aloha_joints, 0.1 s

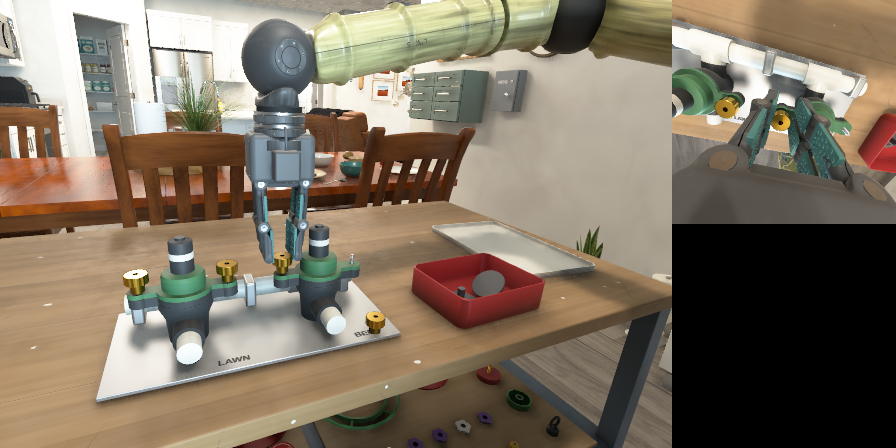R joints 106 7 75 94 106 76 97, 662 216 918, 0 1 -100, -24 -97 -1, 25. Torso joints 567. Camera 221 424 1105, 79 -53 -31, -55 -83 4
[1.853, 0.117, 1.315, 1.640, 1.846, 1.331, 1.694, 0.22, 0.567]

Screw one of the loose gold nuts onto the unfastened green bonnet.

[1.869, 0.116, 1.296, 1.643, 1.860, 1.321, 1.865, 0.34, 0.566]
